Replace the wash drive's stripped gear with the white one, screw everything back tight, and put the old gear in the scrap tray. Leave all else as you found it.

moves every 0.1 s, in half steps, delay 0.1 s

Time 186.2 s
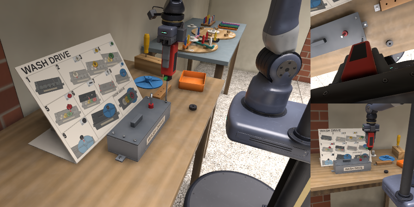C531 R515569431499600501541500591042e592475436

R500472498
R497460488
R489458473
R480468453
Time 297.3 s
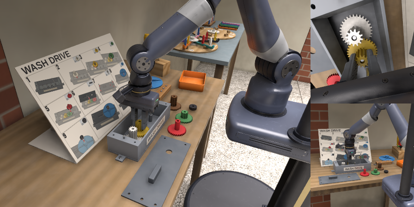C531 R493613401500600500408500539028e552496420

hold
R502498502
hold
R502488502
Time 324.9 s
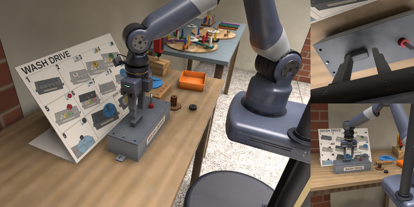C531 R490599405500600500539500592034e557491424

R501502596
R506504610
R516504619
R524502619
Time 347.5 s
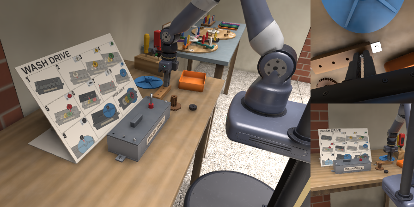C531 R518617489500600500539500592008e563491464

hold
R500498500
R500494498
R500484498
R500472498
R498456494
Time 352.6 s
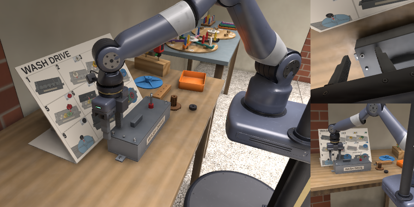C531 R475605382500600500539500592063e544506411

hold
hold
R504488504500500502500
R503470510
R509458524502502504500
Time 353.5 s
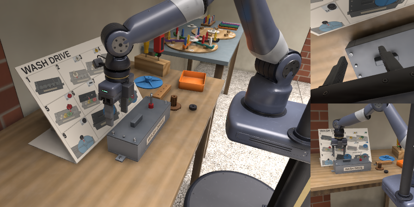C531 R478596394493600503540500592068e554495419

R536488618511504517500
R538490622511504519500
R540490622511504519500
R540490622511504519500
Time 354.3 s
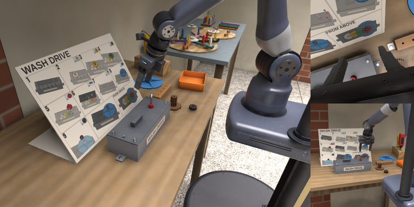C531 R495592447467592519546498589068e577479438

R538488622511506519500
R538488622511504519500
R538488624511504519500
R536490616511504519500
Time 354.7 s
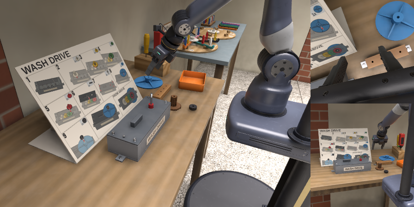C531 R502590470456586526549499587068e584477443

R531490598509504514500
R528490588507504512500
R520492571507504510500
R514494549506502506500
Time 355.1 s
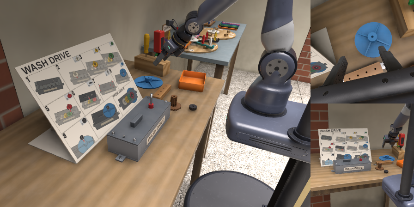C531 R509588494446578533551499586068e588477449

R510494531502502504500
R509496526502502504500
R509496524502500504500
R507498518
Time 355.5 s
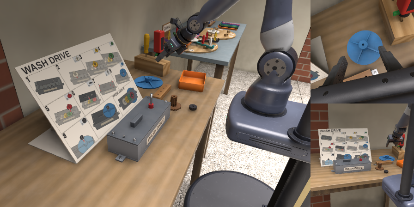C531 R511587501445575536553498585068e588477451

R505498514500500502500
hold
hold
hold
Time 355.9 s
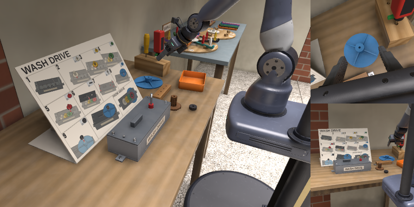C531 R511587503444574537553498584068e588477451

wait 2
R514510509498502494500
R527518519495504490500
R527518521492502492500
R521514519492500498500
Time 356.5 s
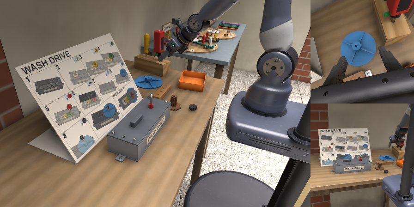C531 R515589505449578536555497584068e588478453

R517512517492498500500
R511506521494496504500
R507500526496496508500
R502494534499496512500
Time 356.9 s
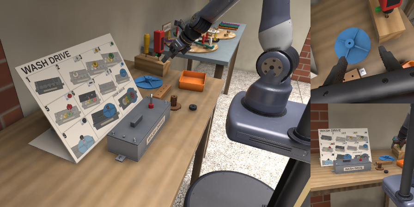C531 R517591509448579531553502584068e587478456

R502486544505498516500
R503480554511502517500
R507474564515504517500
R511474565517506515500
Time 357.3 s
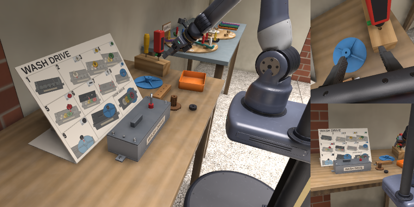C531 R518588520438571534553505585068e588480462

R515478559517508511500
R514484543514506507500
R507490520508504502500
hold
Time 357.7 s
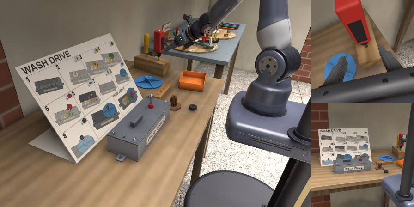C531 R521584531435562544556500583068e589480465

hold
hold
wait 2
R500500498
hold
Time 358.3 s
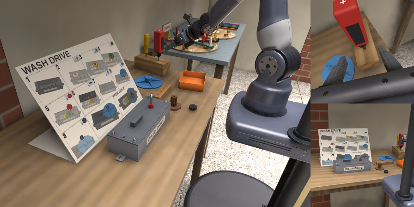C531 R521584531436562545557499582068e589480464

R500500498
hold
hold
R486514509
R469528520500498500500
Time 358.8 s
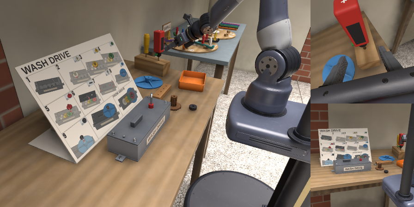C531 R519585532436562545557499582068e587481466

R457538528
R452542532
R459540528
R469532524
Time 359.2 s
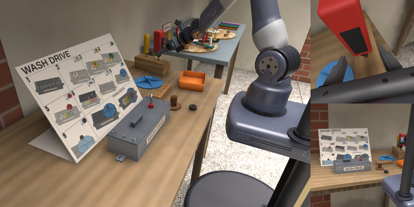C531 R509594538435562544556499583068e578488475

R487516519500500502500
R501506518
R509500516
R511500515
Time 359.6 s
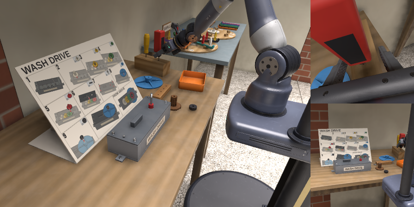C531 R508597542435561544556500583068e576491479

hold
R502496502
R496484494
R495472490
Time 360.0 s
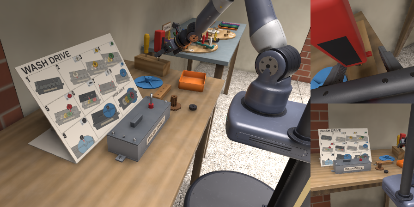C531 R509596543435562544556499583068e577490479

R497468490496500496500
R498470492494500492500
R500472496494500492500
R500472496494500492500
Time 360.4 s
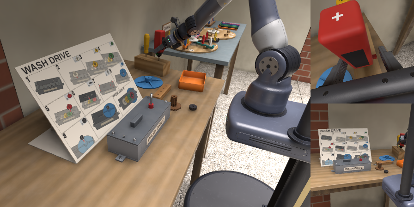C531 R508589541438566542556500583068e580487474

R496474496492498492500
R496480496493500490500
R500482498493500488500
R500480498493500490500
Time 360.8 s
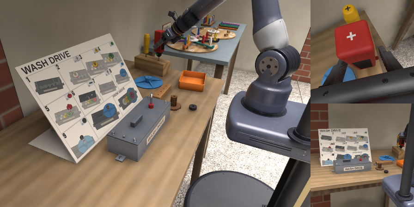C531 R507584541443573538555500584068e581485471

R502482500491502488500
R502490500487502481500
R504496500483500473500
R502502500480500469500
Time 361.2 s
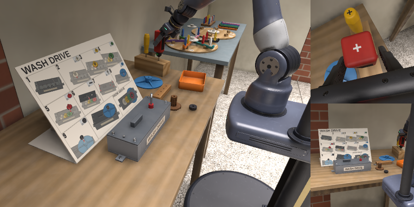C531 R507582541454583531555500583068e580485470

R502504502480502469500
R500504502480502469500
R500502500479500471500
R502504500479500471500
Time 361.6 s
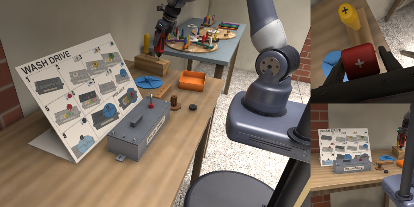C531 R507583541475595517556500583068e574490475

R504506498480500469500
R504508496480500469500
R506510494481500473500
R506508496489500483500
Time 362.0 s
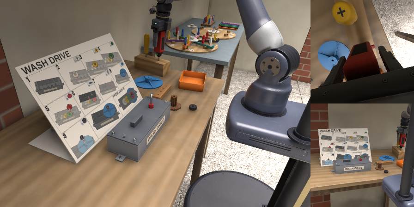C531 R508585540497600502556500583068e566498482

R504502498494500494500
hold
R502498498500500500500
R502500498500500500460
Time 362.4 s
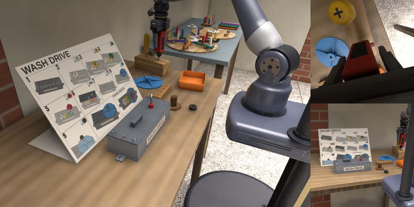C531 R508585540500600500556500583068e564500483

R500500498500500500460
R502498500500500500460
R502498500500500500460
R502498500500500500460
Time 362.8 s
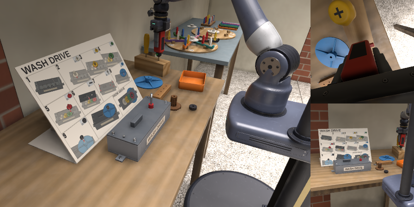C531 R508585540500600500556500583042e564500483

R502498500502500500490
R502496500502500500490
R502484500502500500490
R502468500
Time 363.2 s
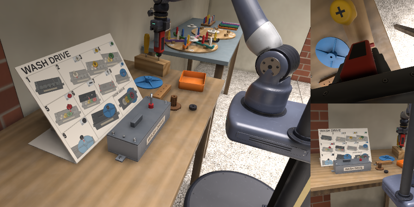C531 R508584540500600500556500583042e565500483

R502448500
R502436500
R502430500
R502430500
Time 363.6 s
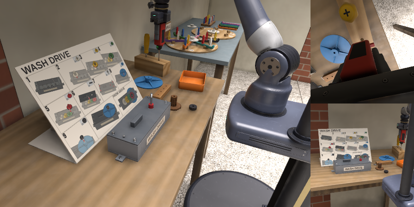C531 R508572540500600500556500583042e566497481

R500432496
R499436486
R498448468500498500500
R497458450
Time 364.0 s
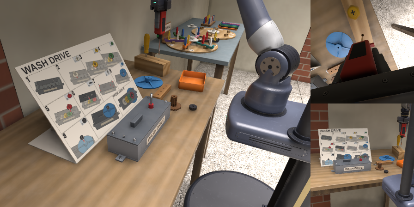C531 R508559537500600501555499583042e568494478

R496474426500496500500
R493484406500494500500
R490490387500494502500
R490492379500494502500
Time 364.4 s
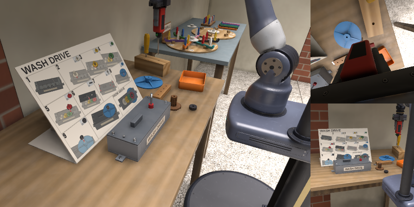C531 R505556517500600501552499585042e572486466

R490494375500494500500
R490494375498494500500
R488494375498494500500
R490494375500494502500
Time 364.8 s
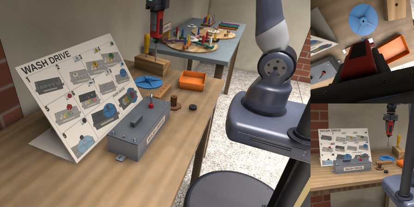C531 R503555490500600501548499588042e578481453

R490496375500492502500
R490494377500492500500
R488494377498494500500
R488496381498494502500
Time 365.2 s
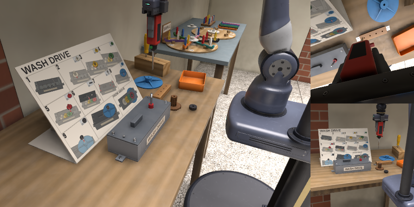C531 R500554462499600502544499590042e582478444

R490500391500494502500
R491506405500496500500
R493518432498496500500
R496528452
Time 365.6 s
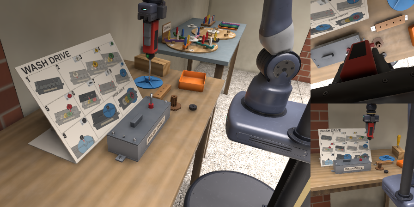C531 R498557442499600502540499592042e581478438

R499530472
R501526488
R500516498
hold
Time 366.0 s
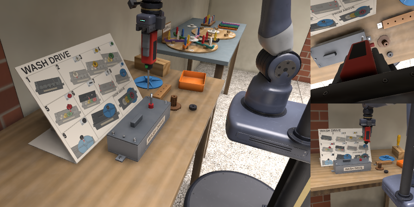C531 R498563438499600501540500592042e579479437

hold
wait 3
R504496502
R504496504
hold
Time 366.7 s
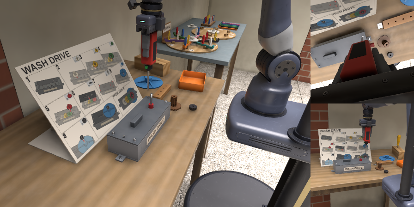C531 R498563438499600501540500592042e580479437

hold
R502496500
hold
R504502500
R506510498
R504516498
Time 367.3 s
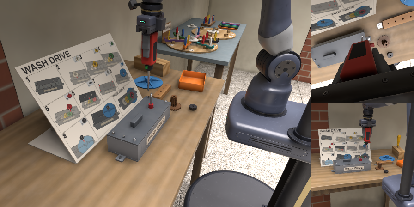C531 R499564438499600501540500592042e580479437

R502518500
R502514502
R502512502
R504510500
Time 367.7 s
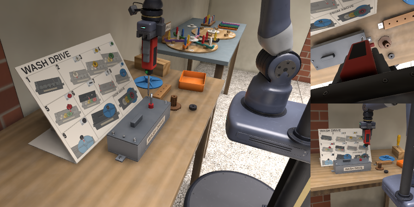C531 R499568438499600501540500592042e578479437

R502508500
R502510500
R502516502
R502518502
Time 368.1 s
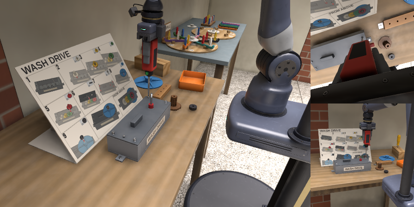C531 R499569438498600501540500592042e578479437

hold
hold
hold
R500520500
